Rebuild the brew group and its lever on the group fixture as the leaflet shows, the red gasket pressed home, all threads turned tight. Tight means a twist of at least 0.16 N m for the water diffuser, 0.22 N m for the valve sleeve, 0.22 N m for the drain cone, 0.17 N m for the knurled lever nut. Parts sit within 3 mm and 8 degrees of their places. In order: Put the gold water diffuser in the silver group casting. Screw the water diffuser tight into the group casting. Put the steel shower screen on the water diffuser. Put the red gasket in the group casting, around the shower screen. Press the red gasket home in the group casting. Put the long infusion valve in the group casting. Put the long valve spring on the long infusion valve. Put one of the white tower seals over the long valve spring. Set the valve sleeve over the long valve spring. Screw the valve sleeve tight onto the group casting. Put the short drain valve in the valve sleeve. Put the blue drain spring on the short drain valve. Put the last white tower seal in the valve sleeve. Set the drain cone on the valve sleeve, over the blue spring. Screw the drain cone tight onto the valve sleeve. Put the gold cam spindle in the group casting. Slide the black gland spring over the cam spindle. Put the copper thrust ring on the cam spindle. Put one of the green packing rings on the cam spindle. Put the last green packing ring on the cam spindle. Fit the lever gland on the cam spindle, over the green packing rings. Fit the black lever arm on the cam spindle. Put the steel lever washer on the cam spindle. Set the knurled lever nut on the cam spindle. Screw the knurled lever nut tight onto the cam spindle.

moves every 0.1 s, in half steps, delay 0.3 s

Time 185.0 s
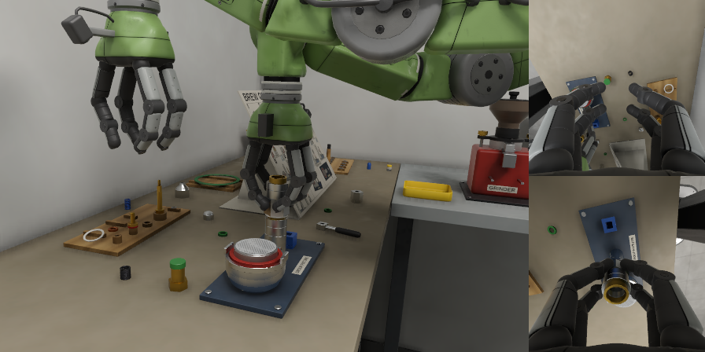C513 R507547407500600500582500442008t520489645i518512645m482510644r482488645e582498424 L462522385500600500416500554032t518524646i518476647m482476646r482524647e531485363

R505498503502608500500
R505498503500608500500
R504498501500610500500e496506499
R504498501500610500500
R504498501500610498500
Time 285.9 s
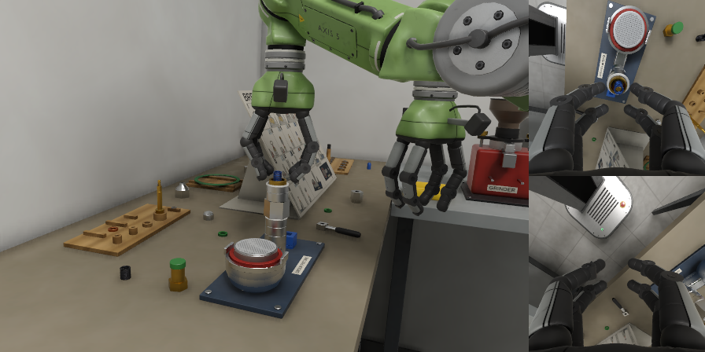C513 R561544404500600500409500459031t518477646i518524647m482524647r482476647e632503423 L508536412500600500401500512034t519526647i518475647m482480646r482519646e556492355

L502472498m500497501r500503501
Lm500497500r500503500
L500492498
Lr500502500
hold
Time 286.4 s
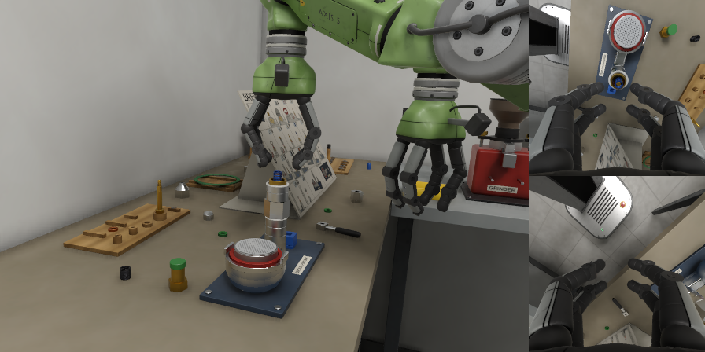C513 R561544404500600500409500459031t518477646i518524647m482524647r482476647e632503423 L508530412500600500401500512036t519526647i518474647m482475647r482524647e556489355

Lt500501500r500502500
Lt500512503i500489503m500489503r500512503
Lt500532504i500473503m500471504r500529504
Lt500540500i500457500m500456500r500543500
Lt500531497i500467498m500465497r500535497
Lt500516497i500478496m500480496r500521496
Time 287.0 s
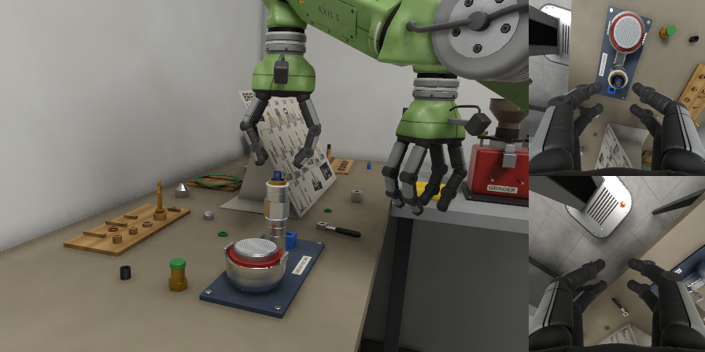C513 R561544404500600500409500459031t518477646i518524647m482524647r482476647e632503423 L508530412500600500401500512050t519534649i518468649m482468649r482533649e556489355

Lt500508498
Lt500505498m500497499
hold
L502496498t500496499i500502499m500502499r500497499
L500486498500494500500t500490500i500508499m500508499r500492499
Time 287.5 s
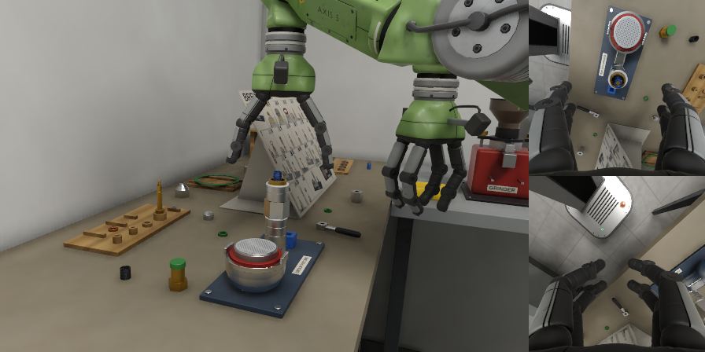C513 R561544404500600500409500459031t518477646i518524647m482524647r482476647e632503423 L508530412500600500401500512126t519572648i518427647m482427647r482573647e556489355

L494472494500488500500t500487500i500511499m500511499r500489499
Re500502500 L483462487500476500500t500489500i500511500m500512500r500489500e490468502
L473458481500468500500t500493500i500512500m500512500r500488500
L469462479500464500500t500495500i500512500m500513500r500488500
L465470478500464500500t500496500i500512500m500512500r500488500
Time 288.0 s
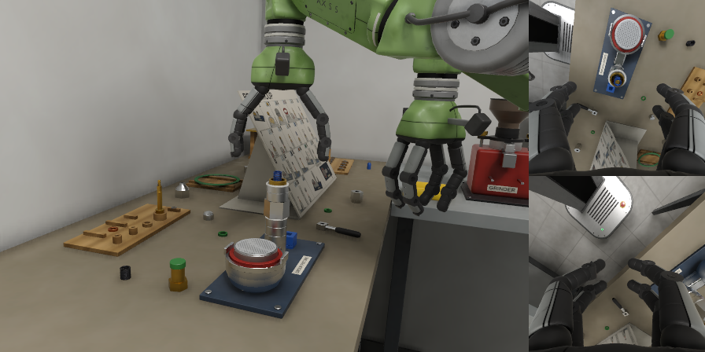C513 R561544404500600500409500458031t518477646i518524647m482524647r482476647e632503423 L507526412500600500400500506110t519563647i518436646m482437646r482564647e555487355

L457482476500462500500t500495500i500512500m500512500r500488500
L455496472500464500500t500493500i500512500m500512500r500488500
L463508476500472500500t500491500i500512500m500512500r500488500
L475512483500482500500t500491500i500512500m500512500r500488500
L488510489t500491500i500512500m500512500r500488500
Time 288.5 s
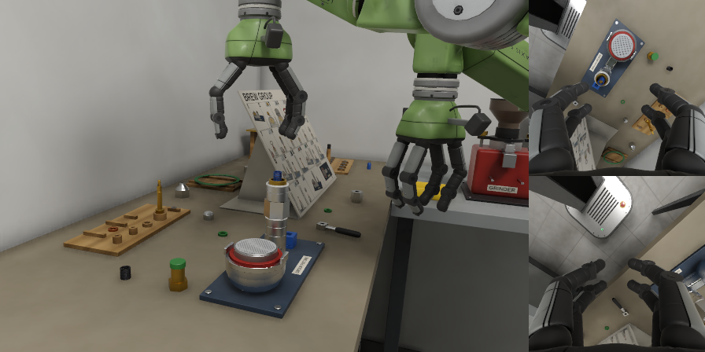C513 R561544404500600500409500459031t518477646i518524647m482524647r482476647e632503423 L497520406500600500403500474083t519553647i518454647m482455646r482545647e550481355

L498502496500498502500t500491500i500512500m500512500r500488500
Lt500489500i500505500m500505500r500495500
Lt500488500i500505500m500505500r500495500
L502498500500500500500t500488500i500504500r500496500
Lt500495499i500509498m500509498r500491498
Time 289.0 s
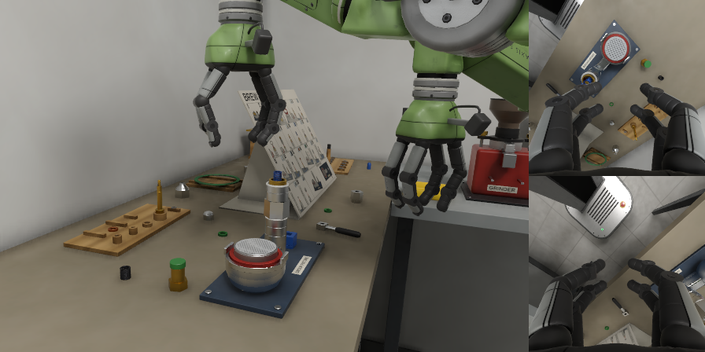C513 R561544404500600500409500459031t518477646i518524647m482524647r482476647e632503423 L492522403500600500407500463050t519539647i518472647m482473647r482528647e547483355

Lt500480493i500532487m500532487r500468487
L502500498t500498500i500502500m500501500r500498500
Lt500487497i500512496m500511496r500489496 B502500499
Lt500507503i500483505m500484505r500516505 B508498495
Li500487504 B518496490
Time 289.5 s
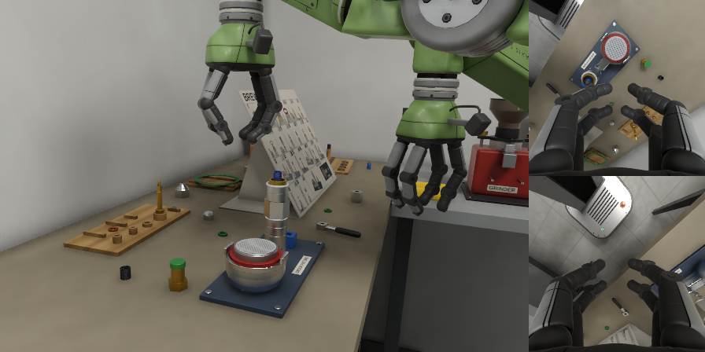C513 R561544404500600500409500459031t518477646i518524647m482524647r482476647e632503423 L492522403500600500407500463009t519518643i518492641m482493641r482508641e547483355

Li500487504m500487504r500513504 B529494485
B538493480
B545491475
B550489472
B555488470
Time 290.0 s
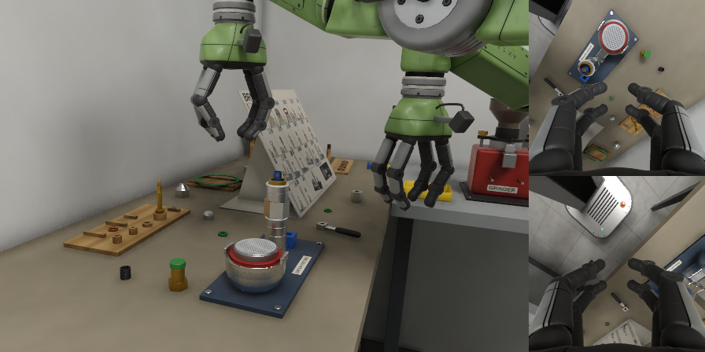C513 R556544409499600500408499461031t518477646i518524647m482524647r482476647e628503426 L488521411499600500406500466030t519523646i518478647m482478646r482522646e541483360

B557487469
B558487468
B556487469
B554488470
B549490473
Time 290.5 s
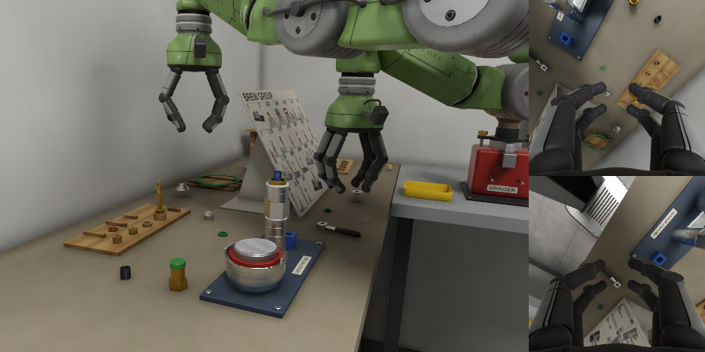C513 R537544432500600500404500471031t518477646i518524647m482524647r482476647e612503440 L469522441500600500403500476031t519524646i518477647m482477647r482523647e519483383

B543491476
B535493481
L505496493 B527494486
B517497491
hold
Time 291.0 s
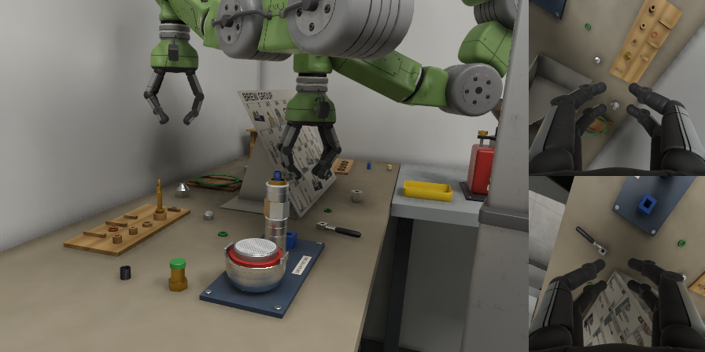C513 R522544454500600500402500481031t518477646i518524647m482524647r482476647e597503455 L455522470500600500401500486031t519524646i518477647m482477647r482523647e499483408

hold
hold
hold
hold
hold
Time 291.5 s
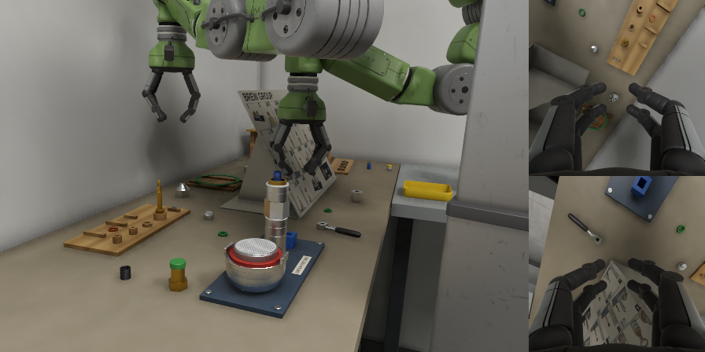C513 R519544459500600500401500483031t518477646i518524647m482524647r482476647e594503460 L453522476500600500401500488031t519524646i518477647m482477647r482523647e494483415

hold
hold
hold
hold
L501488506500492500500
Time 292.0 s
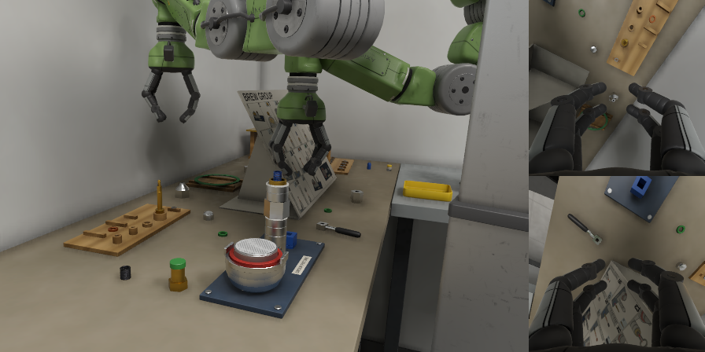C513 R519544459500600500401500483031t518477646i518524647m482524647r482476647e593503460 L452522476500600500401500488031t519524646i518477647m482477647r482523647e494483415

L496480519500482500500
L495482534500472500500
L496492538500464500500
L498504537500462500500
L498510531500462502500
